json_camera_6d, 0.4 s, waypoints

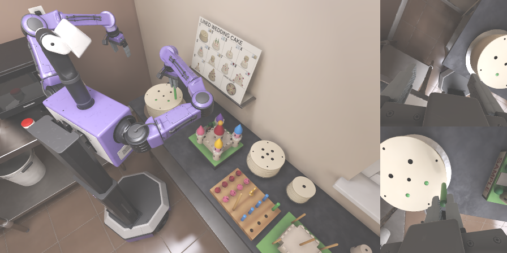R -91 -238 1192, 6 57 82, 87 37 -32, 12. L -416 -457 1274, 9 51 85, 85 41 -33, 94. Base. Camera 1073, -2 -61 -79
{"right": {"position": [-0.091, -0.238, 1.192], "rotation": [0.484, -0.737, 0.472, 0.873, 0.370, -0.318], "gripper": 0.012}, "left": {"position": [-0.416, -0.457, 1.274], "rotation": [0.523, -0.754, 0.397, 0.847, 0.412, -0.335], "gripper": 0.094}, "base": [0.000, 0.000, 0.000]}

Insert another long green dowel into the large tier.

{"right": {"position": [-0.127, -0.317, 1.279], "rotation": [0.483, -0.744, 0.462, 0.873, 0.373, -0.313], "gripper": 0.000}, "left": {"position": [-0.416, -0.457, 1.273], "rotation": [0.523, -0.754, 0.398, 0.847, 0.411, -0.336], "gripper": 0.094}, "base": [0.000, 0.000, 0.000]}
